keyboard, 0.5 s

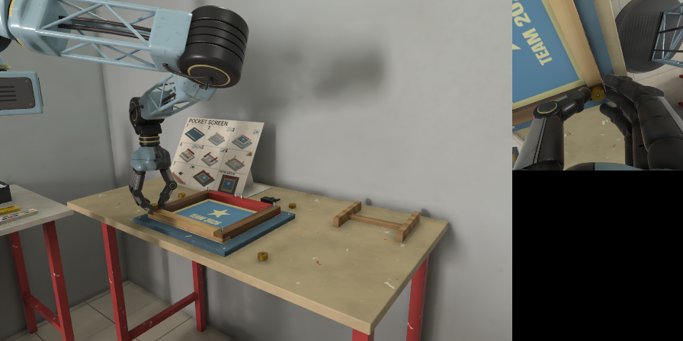R -323 367 1082, -2 100 -2, -88 -2 -47, 25, tips 0 -23 176, 30 18 177, 0 24 179, -30 15 177. Camera 433, -1 25 97, 100 2 0

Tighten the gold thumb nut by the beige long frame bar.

> a2 w1 q49 z7 thumb 0 -6 -1 index 0 8 1 middle 0 1 -1 ring 0 9 1
